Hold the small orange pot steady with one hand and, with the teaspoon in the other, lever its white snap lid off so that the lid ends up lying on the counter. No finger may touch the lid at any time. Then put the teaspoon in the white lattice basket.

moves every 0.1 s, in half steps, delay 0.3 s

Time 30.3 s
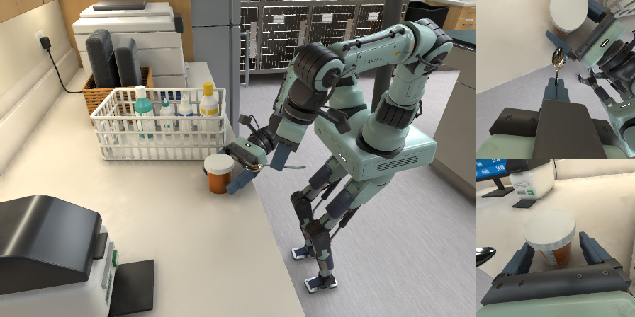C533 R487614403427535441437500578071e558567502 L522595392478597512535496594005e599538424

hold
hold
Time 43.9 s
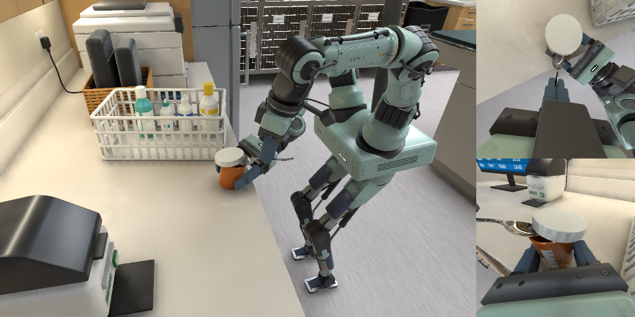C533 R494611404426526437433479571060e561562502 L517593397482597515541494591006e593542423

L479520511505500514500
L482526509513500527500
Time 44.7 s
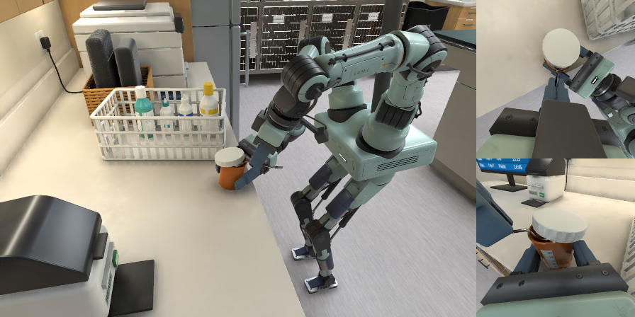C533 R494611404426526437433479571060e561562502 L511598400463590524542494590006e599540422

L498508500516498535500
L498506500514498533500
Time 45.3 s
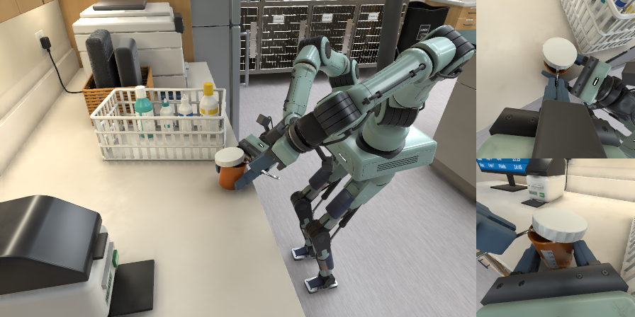C533 R494611404426526437433479571060e561562502 L510601400437569535544494590006e609541417

hold
L500498500502500502500
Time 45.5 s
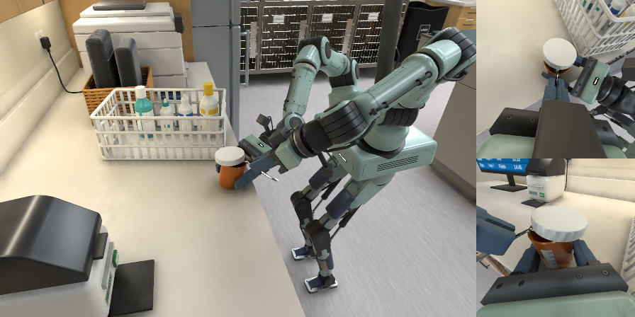C533 R494611404426526437433479571060e561562502 L511601400434565537544494589006e611541416

hold
hold
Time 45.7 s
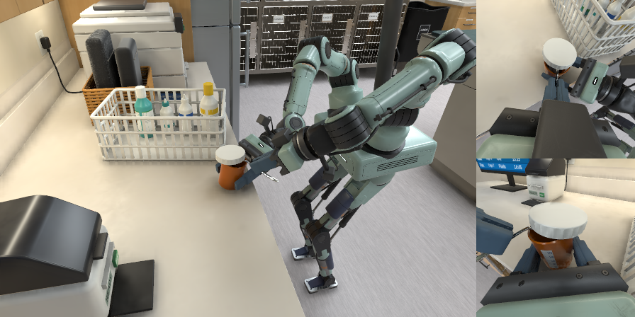C533 R494611404426526437433479571060e561562502 L511600400432563537544495589006e611542416

hold
L502496500
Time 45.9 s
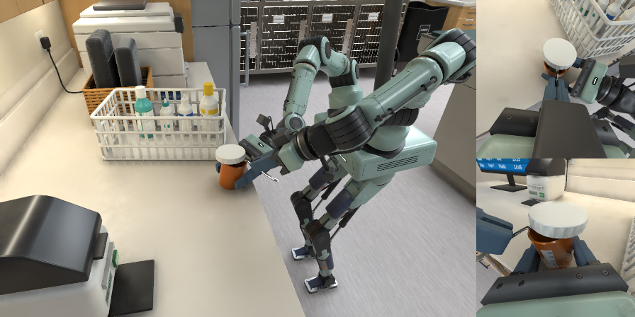C533 R494611404426526437433479571060e561562502 L511600400432563538544494589006e611542416

L502494500
L502488498500500502500
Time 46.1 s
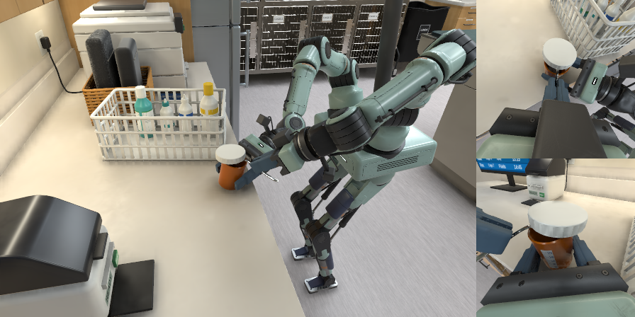C533 R494611404426526437433479571060e561562502 L511600400432562538544494589006e611542416

L502486498
L500484494502496502500
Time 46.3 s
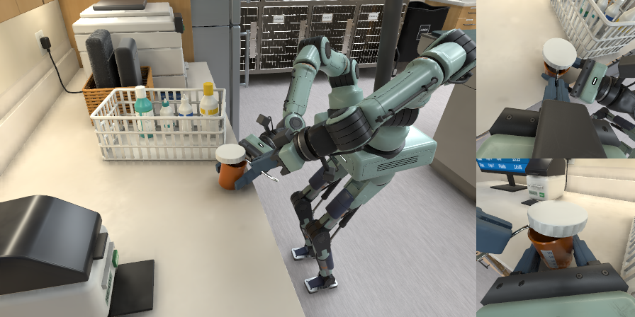C533 R494611404426526437433479571060e561562502 L511600400432562538544494589006e611541416

L500484490502494502500
L497488486500490502500
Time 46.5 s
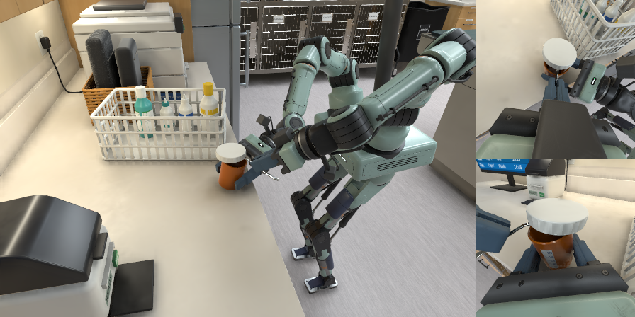C533 R494611404426526437433479571060e561562502 L511598399431562538544495589006e612541417

L495492482500486500500
L493498480500484500500
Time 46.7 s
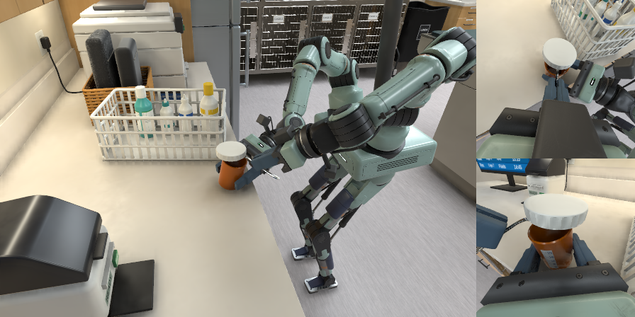C533 R494611404426526437433479571060e561562502 L511597399430561537543494590006e612541417

R500502502500500498500 L491500476500482500500
R498502502498500496500 L489500473500480500500
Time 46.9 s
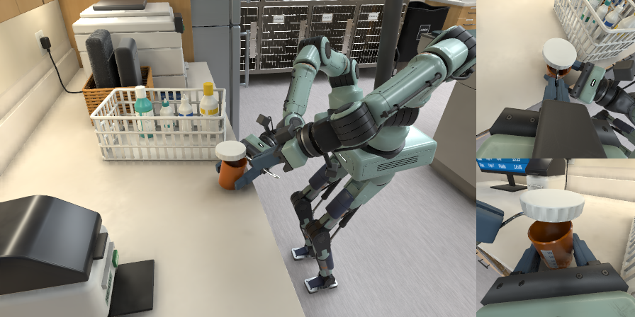C533 R494611404426526437433479571060e561562502 L511596397429561534539494592006e612540418

R498502502496500494500 L487500471500478500500
R496504502496500492500 L487500471500478500500
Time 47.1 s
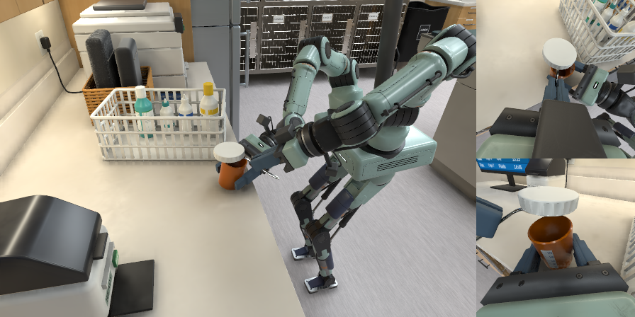C533 R494611404426526437432479571060e561562502 L510596395427561531535494593006e612540418

R498504500494500492500 L487502471500476500500
R498504500495500490500 L485508471500476500500
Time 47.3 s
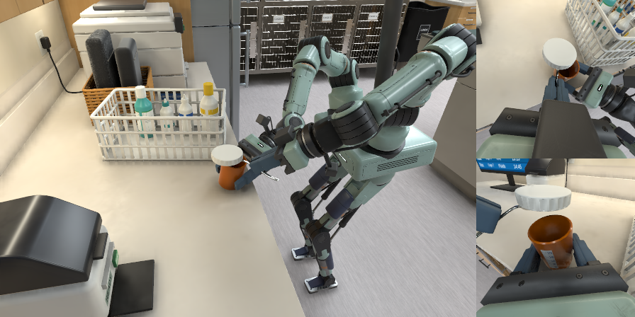C533 R493612404427526437432480571060e560562503 L509596393426561527530494595006e612539418

R498504500495500488500 L485516471500478500500
R496504502495500488500 L485526471500478500500
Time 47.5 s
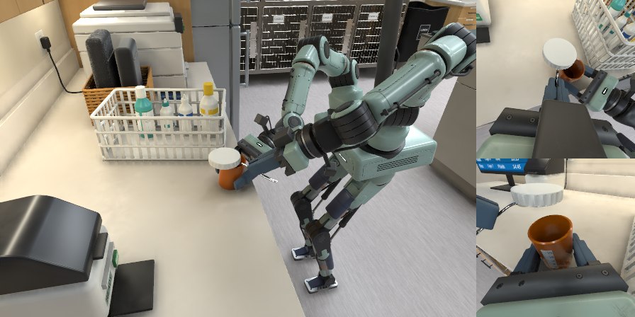C533 R493612404428527437432484571060e560562503 L508597390424561521522494597006e612539419

R496506502495500488500 L487534473500480500500
R496506502495500488500 L489542475500482500500
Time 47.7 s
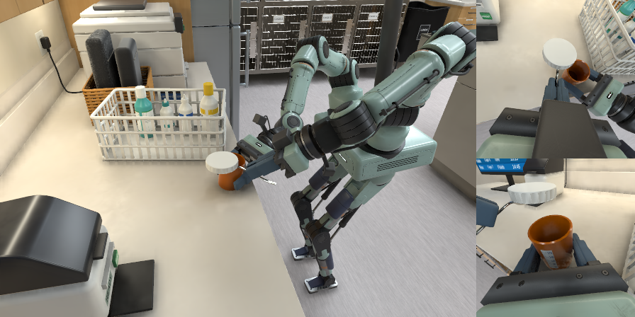C533 R493612404428529436431486571060e559562504 L507597388423561517517494598006e611539419

R496506502495500490500 L489548479500484500500
R498504502495500490500 L491550484500486500500
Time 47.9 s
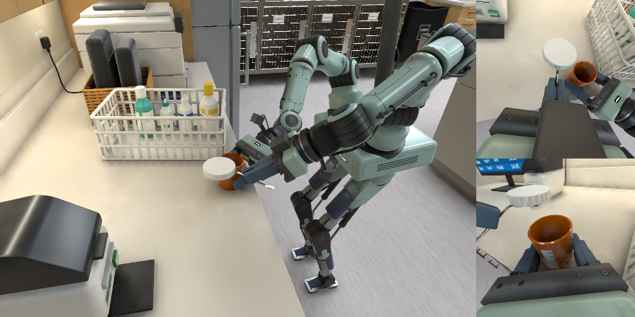C533 R493613404429530436431490572060e559562504 L506600386422561512511494599006e611540418

R498504502494500492500 L493550488498490496500
R498504502496500494500 L498546492499492488500
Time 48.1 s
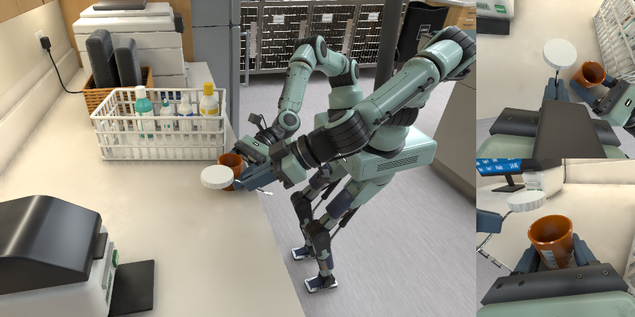C533 R492613404430532435431494572060e558562505 L504605384421561508505494600006e610541417

R498504500498500496500 L500540496499496480500
L502532498501498474500
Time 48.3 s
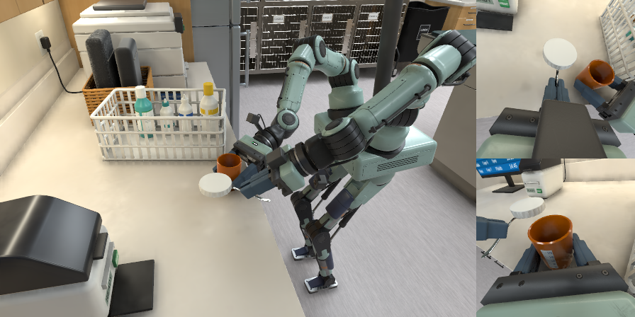C533 R492613404431532435430496572060e557562505 L504608383422562506503494600006e609543415

L504524500502500468500
R500502500 L504516498502500468500
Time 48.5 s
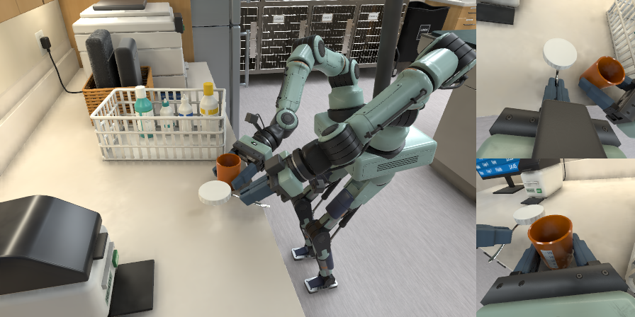C533 R492614404432533435430498572060e557562506 L504612383426567504501494600006e607543416

L504510500499500470500
L502504498500500466500
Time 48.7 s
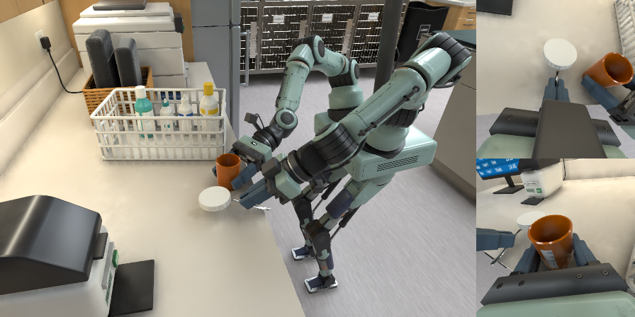C533 R492614404432533435430498572060e557562506 L504614383430571505500494600006e604543417

L500498500500500460500
L500490500500500454500
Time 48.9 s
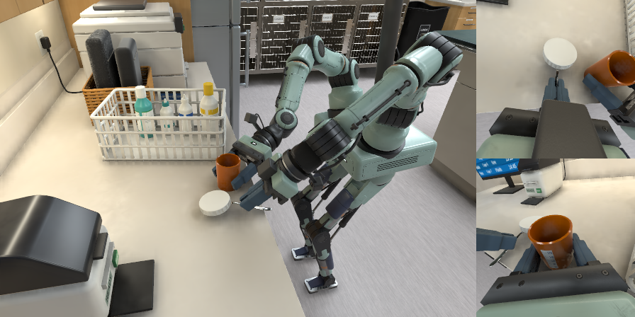C533 R492614404432533435430498572060e557562506 L505615383437577505500493600006e600543418

L500486500500500452500
L504482498500498452500
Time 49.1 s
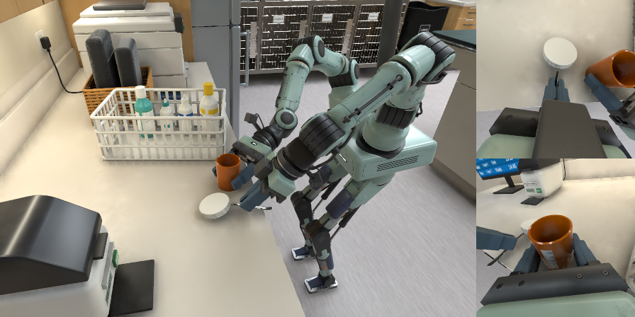C533 R492614405432533435430498572060e557562506 L505615383445583505500493600006e597544419

L510480499500498452500
L524482499500498460500
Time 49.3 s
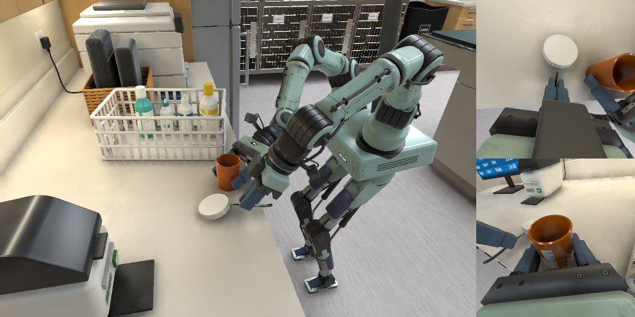C533 R492614405432533435430498572060e557562506 L505614383460592506499493600006e591547420

L540486502499500470500
L554490501
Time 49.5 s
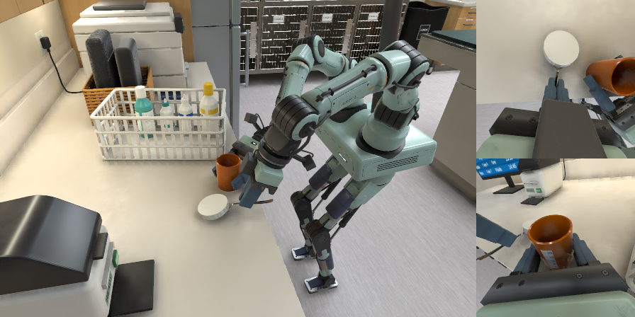C533 R492614405432533435430498572060e557562506 L505612382473596506497493600006e585550420

L562494501
L556498501
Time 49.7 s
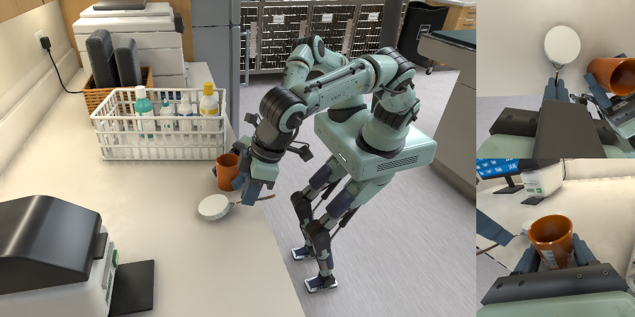C533 R492614405432533435430498572060e557562506 L508611382479598506496494600006e582552421

L542498502
L524498501
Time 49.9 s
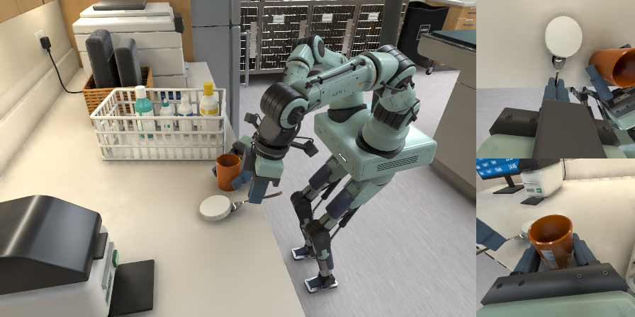C533 R492614405432533435430498572060e557562506 L513610382482598505496494600006e585549422

hold
L504500500
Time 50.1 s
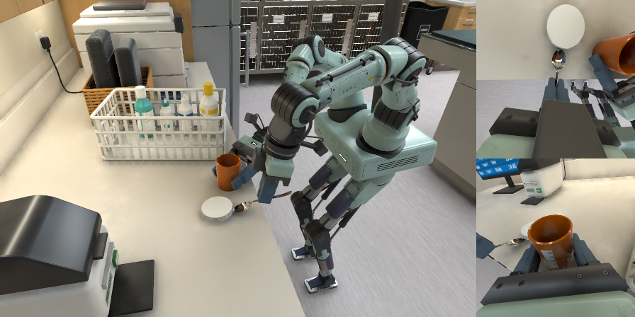C533 R492614405432533435430498572060e557562506 L517610383482598505496494600006e588546422

hold
hold
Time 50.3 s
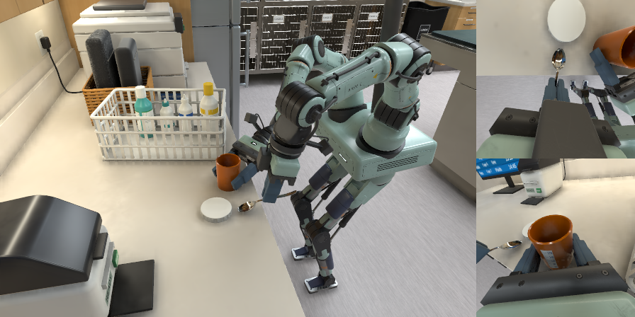C533 R492614405432533435430498572060e557562506 L518610383482598506496494600006e589545422

hold
R500502500500500500534 L496470506
R502502504 L489440515498500504500
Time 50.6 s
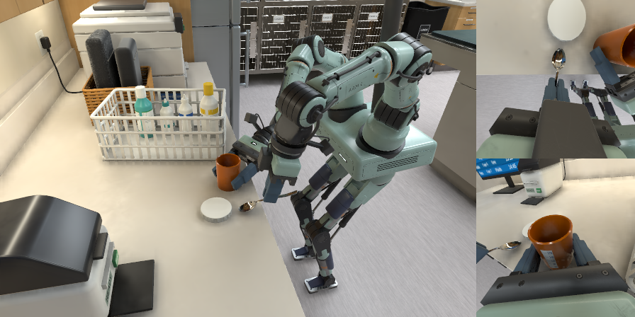C533 R492614405432533435430498572060e557562506 L518610383482598506496494600006e590545422

R519500521 L474408531498500508500
R540492540 L460396548496500510500
R557488555 L441396563495500512500
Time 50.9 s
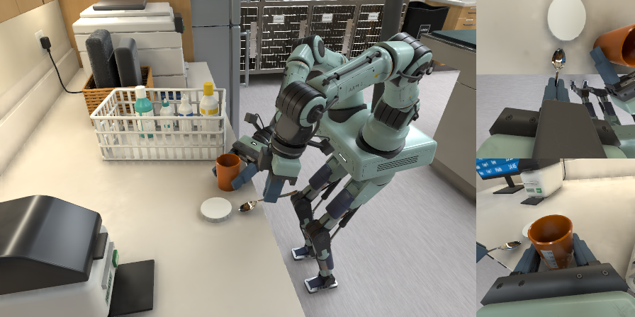C533 R492614405432533435430498572074e557562506 L518608383482598505496494600006e590544423

R563488561e508436544 L424406574495500514500
R563490563e512440545 L410424582495500516500
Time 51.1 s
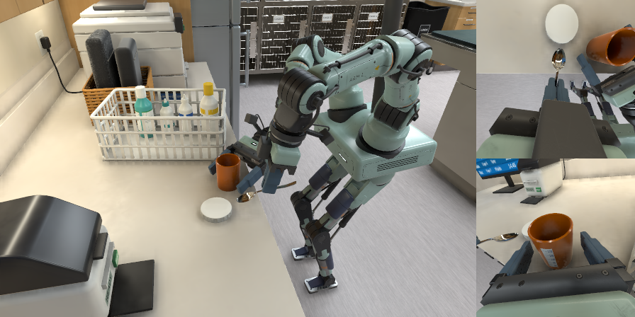C533 R493614406432533435430498572094e556559508 L516600386480598505496495600006e590542425

R563494563e512444543 L404438585495500516500
R561502569e508452544 L397448589495500518500
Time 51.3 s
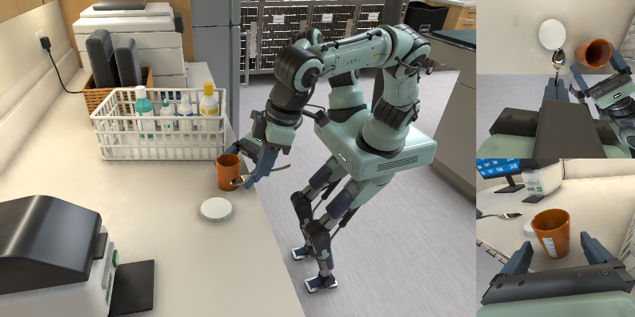C533 R498613411432533435430498572094e557554512 L511592391477597503497496600006e588541428

R558508573e506458544 L395454593495500520500
R552520581e500468544 L393464595495500520500
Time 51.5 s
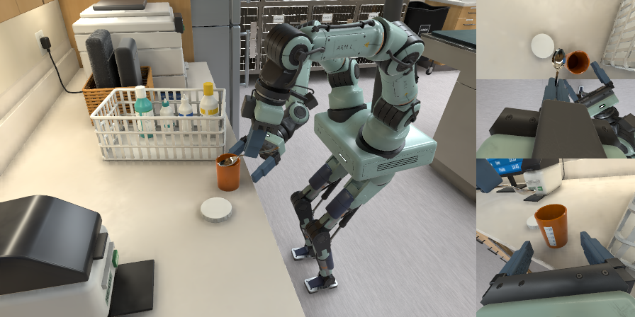C533 R504612416432533435430498572094e558550515 L503585398473596502497497600006e585541431

R546530584e496476540 L393472595495498522500
R542538586 L393480597495498524500
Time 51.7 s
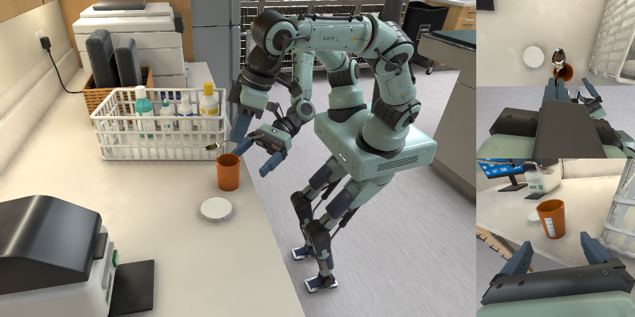C533 R509612422432533434430498572094e558546519 L495581405468595500497499600006e580542434

R536540582 L391488599493498526500
R525532559 L391498599493498526500
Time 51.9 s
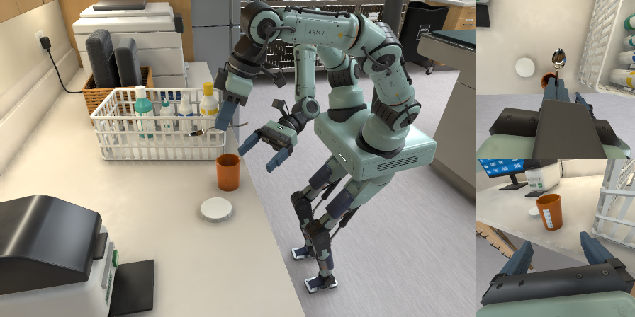C533 R513614428432533434430498572094e558544522 L486578413463593499497500600006e576543437

R512518533 L391506597493498528500
L393520591493498526500
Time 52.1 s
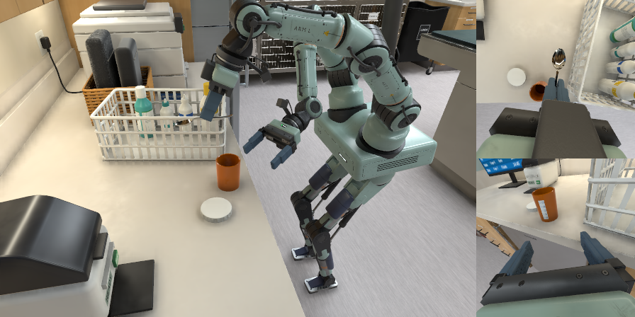C533 R517617435432533434430498572094e557543525 L477577421457590497496501600006e572544441

L398536585495498526500
L408554574495498522500
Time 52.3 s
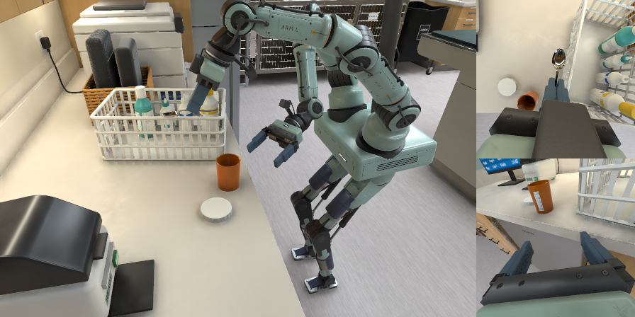C533 R519620441432532434430498572094e556543526 L468577429450587495495503600006e567546445

R500500500 L419570560497498518500
L436584545
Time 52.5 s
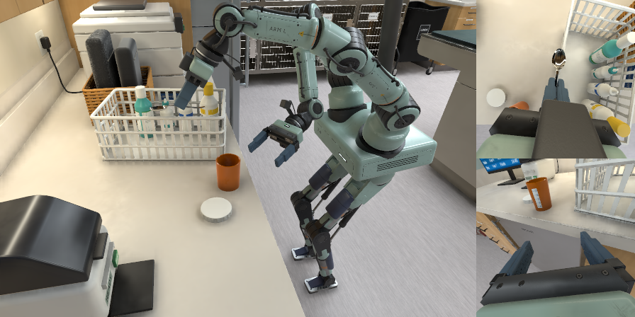C533 R519620441432532434430498572094e556543526 L459578436444583493494505600006e563549450

L450592532502500506500
L465594520504500504500
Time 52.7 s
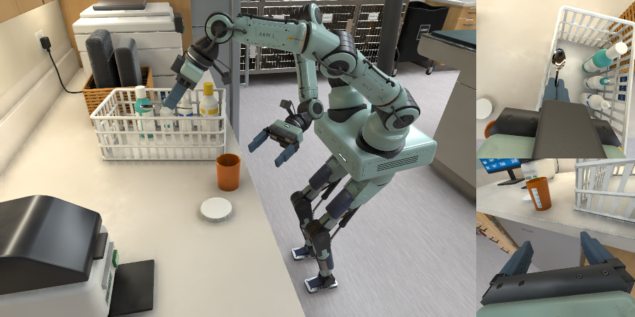C533 R519620441432533435430498572094e556543526 L452583442439579491493506600006e560552453

L475592513506500502500
L486588507506502500500
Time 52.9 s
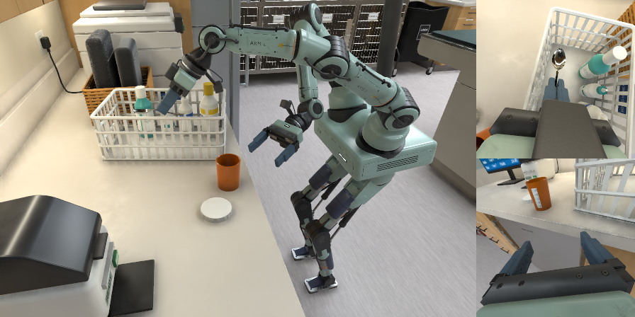C533 R519620441432533435430498572094e556543526 L446590446437577491493506600006e557556454

L492582504506502500500
L498570500506502500500
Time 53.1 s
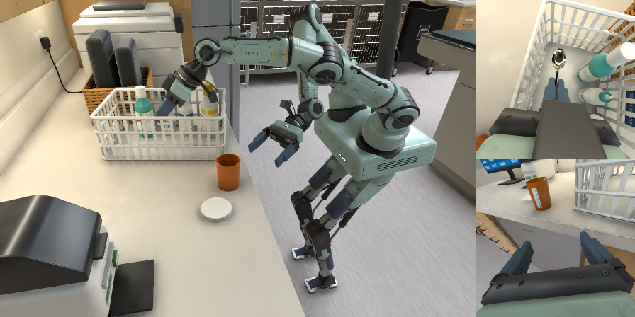C533 R519620441432533435430498572094e556543526 L444598448436577492493505600006e555559454

L502558502
L502538500504500500500
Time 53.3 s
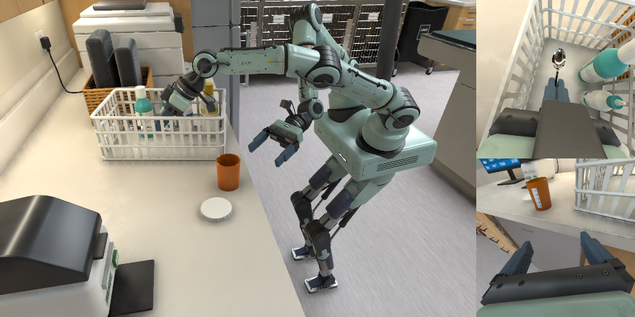C533 R519620441432533435430498572094e556543526 L442605448436577493493503600006e555561453

hold
hold
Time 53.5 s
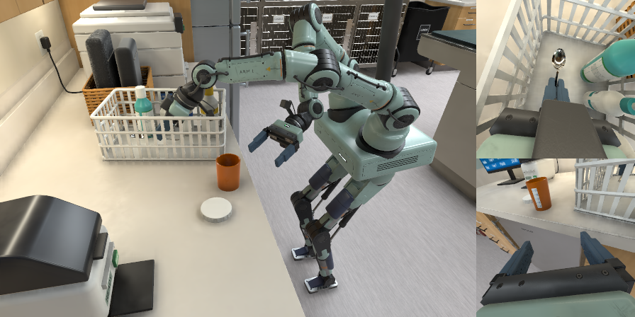C533 R519620441432533435430498572094e556543526 L442612448436577495494501600006e554562452

hold
hold
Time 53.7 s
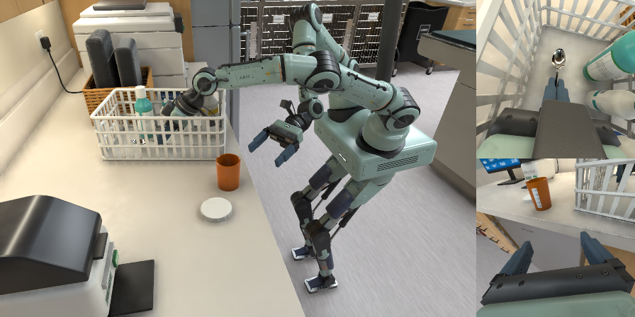C533 R519620441432533435430498572094e556543526 L442614448436577496493500600006e554562451

L500500500500500500522
hold
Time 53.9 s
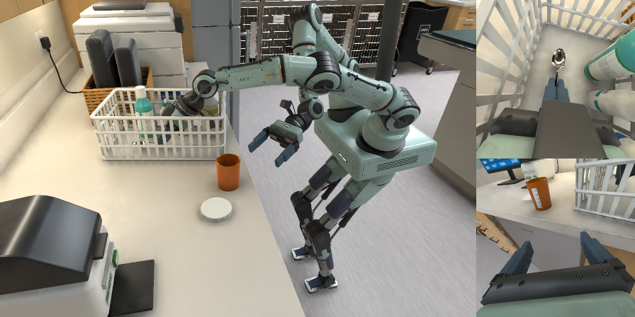C533 R519620441432533435430498572094e556543526 L442614448436577496493500600006e554562451

hold
hold
L500490500
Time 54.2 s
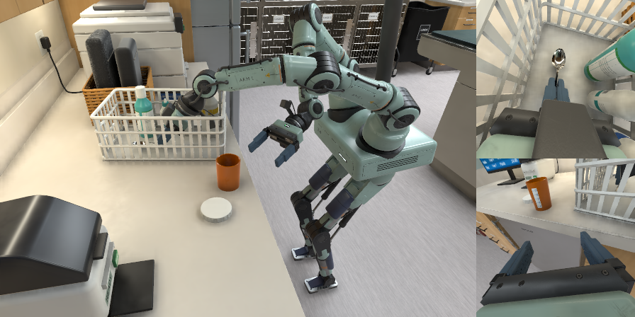C533 R519620441432533435430498572094e556543526 L442614448436577496493500600027e554562451

L498476500498500500500
L500452500496500500500
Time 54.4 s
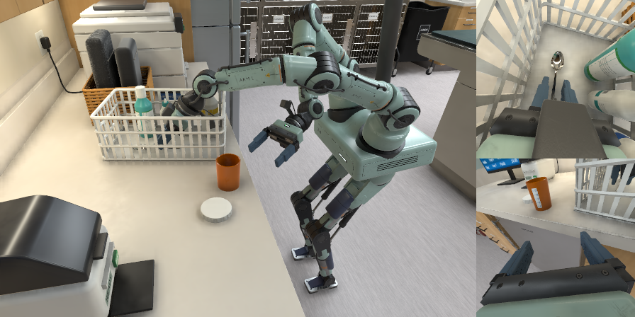C533 R519620441432533435430498572094e556543526 L442614448436577496493500600028e554562451

L502430498494500500500
L510406495492500500500
